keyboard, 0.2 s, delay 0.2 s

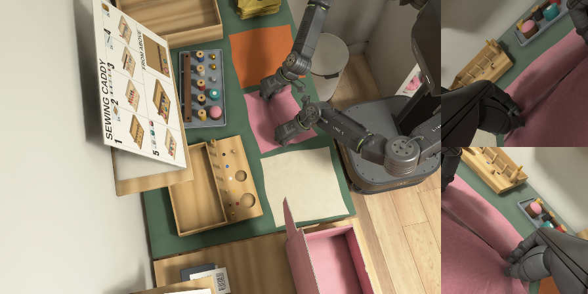R 116 1445 745, 0 100 0, -96 0 -27, 0, tips 12 33 105, 17 45 105, 2 42 106, -10 39 102, -23 40 92. L 159 1445 589, -1 100 0, 96 1 26, 0, tips 13 -35 105, 17 -47 105, 4 -44 106, -11 -38 103, -23 -40 91. Base. Camera 1458, -4 93 36, 100 4 0

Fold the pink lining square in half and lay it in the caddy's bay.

R> d1 r10 L> d1 r9 w1
